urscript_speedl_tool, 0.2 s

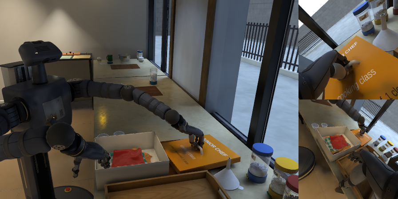R -200 500 655, -16 98 15, 70 1 71, 83, tips 15 -2 125, 21 96 125, 4 96 125, -13 96 122, -28 96 107. L 257 648 1012, 18 98 -5, -97 17 -17, 0, tips 16 -46 122, 22 -54 125, 4 -48 124, -12 -54 120, -27 -55 109. Base. Camera 707, 1 35 94, 100 -1 0

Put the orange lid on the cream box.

speedl(in_tool([0.000, 0.000, 0.000, 0.00, 0.00, 0.00]), a=5) # right
rq_move(34) # right
set_thumb([0.000, 0.000, 0.000]) # right
set_index([0.000, 0.000, 0.000]) # right
set_middle([0.000, 0.000, 0.000]) # right
set_ring([0.000, 0.000, 0.000]) # right
set_little([0.000, 0.000, 0.000]) # right
speedl(in_tool([-0.001, -0.002, -0.022, 0.01, -0.04, 0.09]), a=5) # left
rq_move(255) # left
set_thumb([0.000, 0.000, 0.000]) # left
set_index([0.000, 0.000, 0.000]) # left
set_middle([0.000, 0.000, 0.000]) # left
set_ring([0.000, 0.000, 0.000]) # left
set_little([0.000, 0.000, 0.000]) # left
set_base([0.000, 0.000, 0.00])
